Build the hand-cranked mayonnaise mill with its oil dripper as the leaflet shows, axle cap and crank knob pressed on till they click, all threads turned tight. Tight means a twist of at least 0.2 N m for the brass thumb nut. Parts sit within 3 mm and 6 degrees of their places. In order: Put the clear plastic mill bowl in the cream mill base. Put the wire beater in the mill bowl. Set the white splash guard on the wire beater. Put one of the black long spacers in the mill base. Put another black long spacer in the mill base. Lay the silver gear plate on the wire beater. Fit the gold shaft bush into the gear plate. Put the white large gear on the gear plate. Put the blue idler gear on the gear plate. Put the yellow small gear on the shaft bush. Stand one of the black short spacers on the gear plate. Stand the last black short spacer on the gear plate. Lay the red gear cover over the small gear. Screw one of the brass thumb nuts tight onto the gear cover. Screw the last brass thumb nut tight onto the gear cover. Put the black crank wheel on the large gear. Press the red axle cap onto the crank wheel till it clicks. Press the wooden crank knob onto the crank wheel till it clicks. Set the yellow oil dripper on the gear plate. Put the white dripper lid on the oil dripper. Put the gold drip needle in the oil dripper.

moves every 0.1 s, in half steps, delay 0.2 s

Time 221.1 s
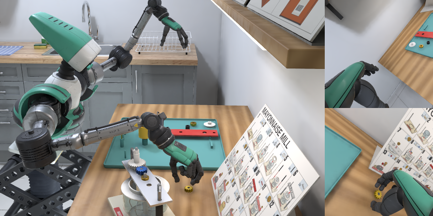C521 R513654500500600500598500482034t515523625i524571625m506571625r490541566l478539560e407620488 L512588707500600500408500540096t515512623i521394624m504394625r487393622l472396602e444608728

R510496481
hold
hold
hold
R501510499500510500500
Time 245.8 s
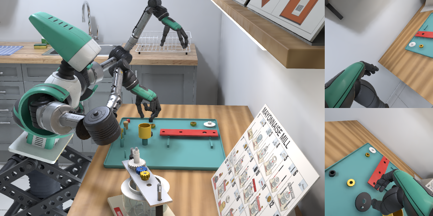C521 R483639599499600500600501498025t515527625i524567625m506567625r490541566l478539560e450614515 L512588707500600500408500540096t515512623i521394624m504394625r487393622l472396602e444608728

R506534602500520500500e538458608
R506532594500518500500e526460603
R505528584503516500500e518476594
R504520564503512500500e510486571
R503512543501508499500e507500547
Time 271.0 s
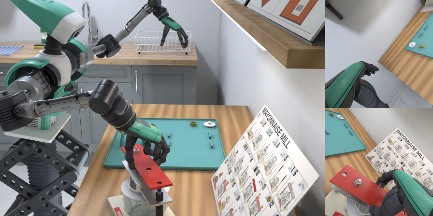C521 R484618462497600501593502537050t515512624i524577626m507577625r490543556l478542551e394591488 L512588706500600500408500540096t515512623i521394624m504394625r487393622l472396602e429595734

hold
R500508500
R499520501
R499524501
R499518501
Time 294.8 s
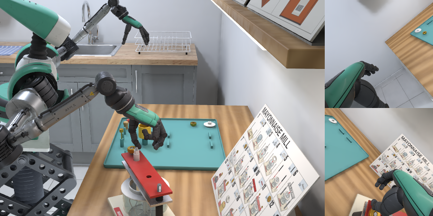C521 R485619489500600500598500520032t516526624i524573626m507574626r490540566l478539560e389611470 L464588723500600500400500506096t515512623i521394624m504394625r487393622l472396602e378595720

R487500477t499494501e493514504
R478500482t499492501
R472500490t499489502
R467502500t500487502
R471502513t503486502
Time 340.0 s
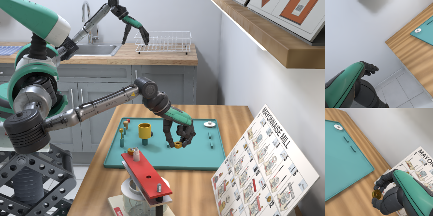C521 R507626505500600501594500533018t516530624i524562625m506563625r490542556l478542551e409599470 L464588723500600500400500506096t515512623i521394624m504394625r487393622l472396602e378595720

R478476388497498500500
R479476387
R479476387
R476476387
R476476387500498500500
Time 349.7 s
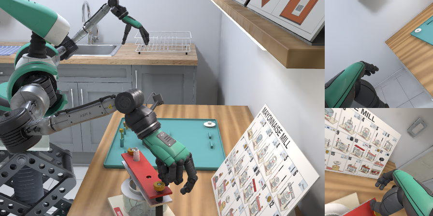C521 R502619437500600500588500453033t518526624i524574625m507573625r490540566l478539560e403598469 L464588723500600500400500506096t515512623i521394624m504394625r487393622l472396602e377594720

R490498477t499495501
R483498481t499493501
R474500489t499491501e483512496
R472502498t499490501
R472502511t499488501
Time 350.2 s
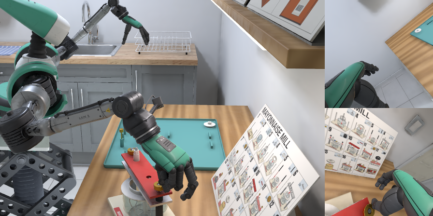C521 R502619431500600500588500453031t516528623i524574625m507573625r490540566l478539560e405598470 L464588723500600500400500506096t515512623i521394624m504394625r487393622l472396602e377594720

R476502521t500486502
R487500530t502486502
R500498533t504491501
R511500530t506496500
R519500521t504501500
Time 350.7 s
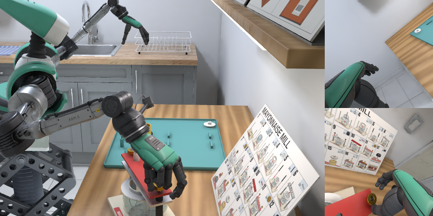C521 R496619434500600500588500452044t512514625i524574625m507573625r490540566l478539560e399600469 L464588723500600500400500506096t515512623i521394624m504394625r487393622l472396602e377594720

R525500510t501505500
R527500500t499507500
R523500490t498508499
R518500481t498509499
R510500472t497510499
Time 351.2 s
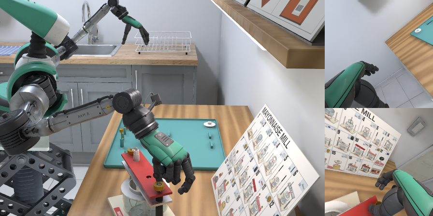C521 R501619438500600500588500452045t517514625i524574625m507573625r490540566l478539560e402599469 L464588723500600500400500506096t515512623i521394624m504394625r487393622l472396602e377594720

R499502469t495508499
R486502470t494505499
R479502476t493501500
R471500486t494497500
R469500498t495494501
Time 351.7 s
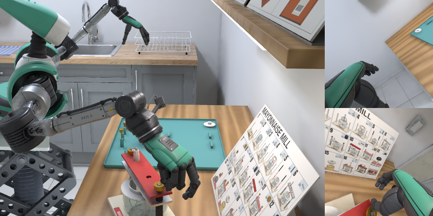C521 R502619432500600500588500452031t517528623i524574625m507573625r490540566l478539560e406598470 L464588723500600500400500506096t515512623i521394624m504394625r487393622l472396602e377594720

R471500510t497491501
R476502519t499489502
R489500526t502489502
R500500530t504491501
R510498529t507494501
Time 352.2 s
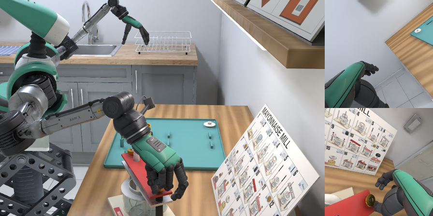C521 R496620433500600500588500452036t509523624i524574625m507573625r490540566l478539560e400599469 L464588723500600500400500506096t515512623i521394624m504394625r487393622l472396602e377594720

R519500524t508499500
R526500514t509503500
R530500503t507506500
R526500490t505509500
R519500480t501509499
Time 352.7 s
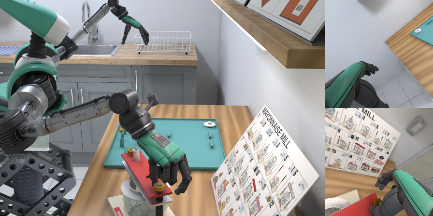C521 R499620438500600500588500452047t516511625i524574625m507573625r490540566l478539560e400599469 L464588723500600500400500506096t515512623i521394624m504394625r487393622l472396602e377594720

R510500475t499507499
R499500472t496506499
R487500474t495503500
R479500476t493500500e490510498
R471500486t492497500
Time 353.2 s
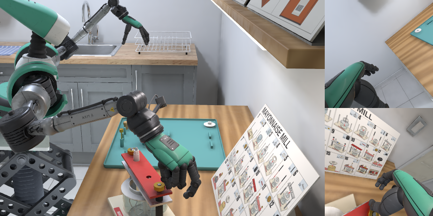C521 R503620434500600501588501453036t521523624i524574625m507573625r490540566l478539560e406598470 L464588723500600500400500506096t515512623i521394624m504394625r487393622l472396602e377594720

R469502496t492493501
R471502510t494490501
R475502520t497488502
R486500529t500488502
R498500531t503491501
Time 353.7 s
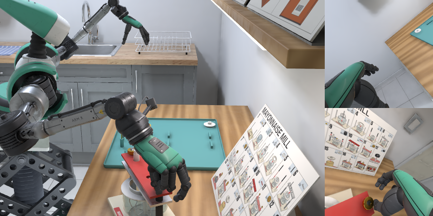C521 R498620431500600500588500452031t511528623i524574625m507573625r490540566l478539560e401600469 L464588723500600500400500506096t515512623i521394624m504394625r487393622l472396602e377594720

R511500528t506494501
R519500521t506499500
R526500511t506503500
R527500500t504505500
R526500490t502508500
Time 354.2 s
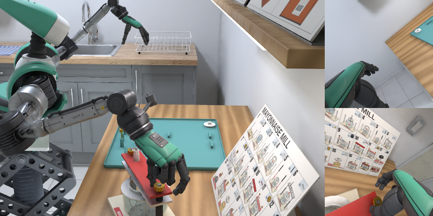C521 R498620438500600500588500452047t514512625i524574625m507573625r490540566l478539560e399600469 L464588723500600500400500506096t515512623i521394624m504394625r487393622l472396602e377594720

R518500481t500509500
R509500474t498510499
R500502470t496509499
R487502471t494506499
R479502476t493502500
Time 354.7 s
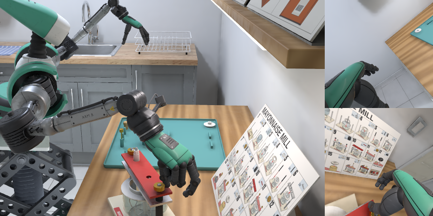C521 R503620435500600500588500452038t521521624i524574625m507573625r490540566l478539560e405598470 L464588723500600500400500506096t515512623i521394624m504394625r487393622l472396602e377594720

R470502484t493498500
R469502496t493494501
R470500508t495491501
R476500519t498489501
R487500528t501488501
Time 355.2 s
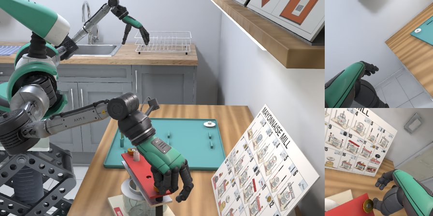C521 R498620431500600500588500452029t512529623i524574625m507573625r490540566l478539560e403599469 L464588723500600500400500506096t515512623i521394624m504394625r487393622l472396602e377594720

R498500531t504490501
R510500529t506493501
R520500522t508498501e514504501
R528498513t507502501
R528500502t505505500
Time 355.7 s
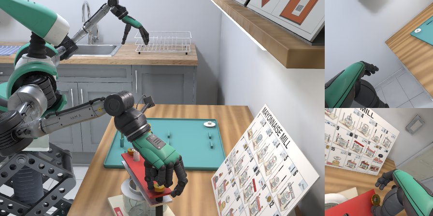C521 R497620437500600500588500452046t512513624i524574625m507573625r490540566l478539560e398600469 L464588723500600500400500506096t515512623i521394624m504394625r487393622l472396602e377594720

R525500489t503508500
R517500480t501508499
R507500475t498507499
R500500473
R489500472t494503500
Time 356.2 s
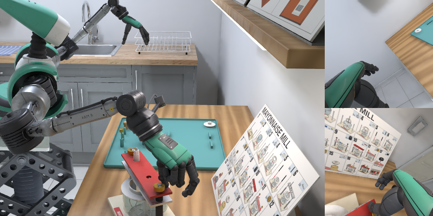C521 R503620436500600501588501452040t521519625i524574625m507573625r490540566l478539560e405599470 L464588723500600500400500506096t515512623i521394624m504394625r487393622l472396602e377594720

R479502476t493500500
R471502486t492498500
R466502495t492494501
R470502508t494490501
R476502519t497488502
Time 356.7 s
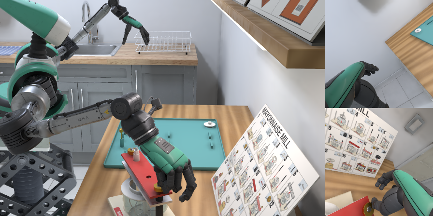C521 R500620431500600500588500452029t515530623i524574625m507573625r490540566l478539560e404599469 L464588723500600500400500506096t515512623i521394624m504394625r487393622l472396602e377594720

R487500528t501489501
R497500530t503491501
R500498521t506494501
R502498511t507498501
Rt506501500
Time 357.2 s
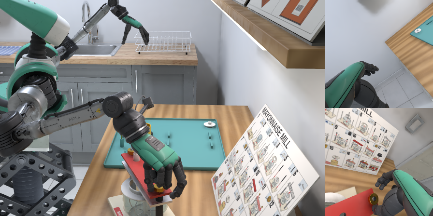C521 R496620435500600500588500452043t509515624i524574625m507573625r490540566l478539560e398600469 L464588723500600500400500506096t515512623i521394624m504394625r487393622l472396602e377594720

Rt504503500
Rt503504500
R508500506t502506500
R519500512t502506500
R528500510t502508499
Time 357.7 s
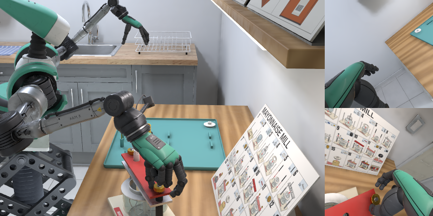C521 R496620436500600500588500452044t516515625i524574625m507573625r490540566l478539560e398600469 L464588723500600500400500506096t515512623i521394624m504394625r487393622l472396602e377594720

R530500503t502509499
R526500490t500510499
R519500480t498510499
R510500472
R499500472t496503499
